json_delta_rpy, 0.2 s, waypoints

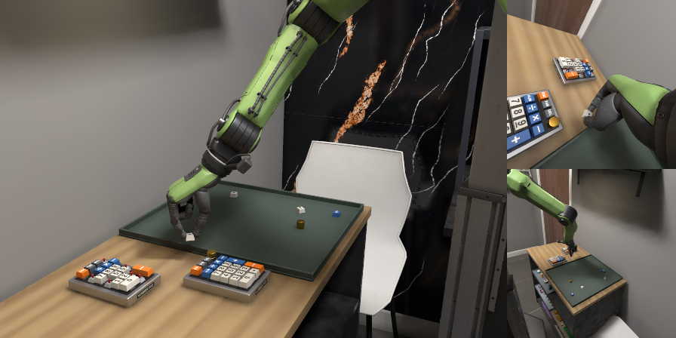R 210 -566 63, -3 -2 -100, 74 -67 -1, 4, tips 15 33 124, 16 59 126, 7 44 67, -10 42 59. Base. Camera 886 102 500, -76 -57 -31, -60 80 1

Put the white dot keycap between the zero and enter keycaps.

{"arm": {"position": {"x": 43.9, "y": -0.1, "z": 6.8}, "rotation": {"roll": -2.8, "pitch": -1.5, "yaw": -8.5}, "grip": 0.00, "thumb": {"thumb_x": -0.1, "thumb_y": 6.3, "thumb_z": -1.3}, "index": {"index_x": 0.7, "index_y": -6.7, "index_z": -2.0}, "middle": {"middle_x": -0.1, "middle_y": -0.1, "middle_z": -0.2}, "ring": {"ring_x": 0.0, "ring_y": 0.0, "ring_z": -0.1}}}
